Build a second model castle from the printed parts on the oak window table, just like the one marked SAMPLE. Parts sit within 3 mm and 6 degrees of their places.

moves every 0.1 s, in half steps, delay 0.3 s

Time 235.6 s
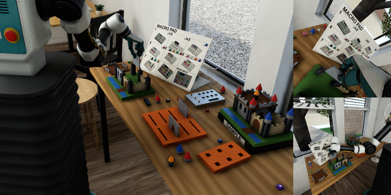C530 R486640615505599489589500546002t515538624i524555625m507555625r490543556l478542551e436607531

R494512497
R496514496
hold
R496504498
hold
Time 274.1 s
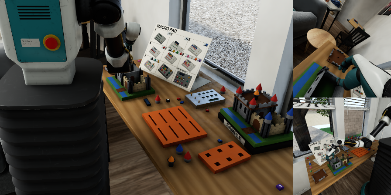C530 R469647621501600503458498591023t515528625i524565625m506566626r490540566l479539560e466608517

B515502500
B523503500
B529504500
B534505500
B539505500
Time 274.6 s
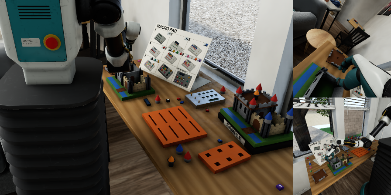C530 R469646623501600504458497591023t515528625i524565625m506566626r490540566l478539560e465608521

B542505500
R497500495 B544506500
B543506500
B542506500
B539505500
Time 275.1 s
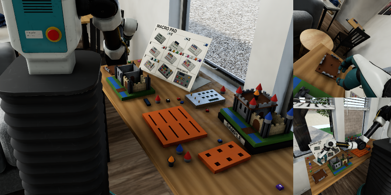C530 R464647643501600503458498591023t515528625i524565625m506566626r490540566l479539560e461608539

B536505500
B529504500
B524503500
B516502500
B508501499
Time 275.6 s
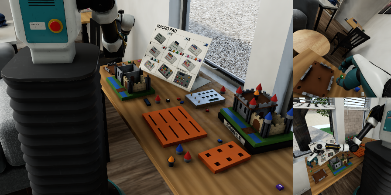C530 R460647664501600503458498591023t515528625i524565625m506566626r490540566l478539560e457608560

hold
hold
hold
hold
hold
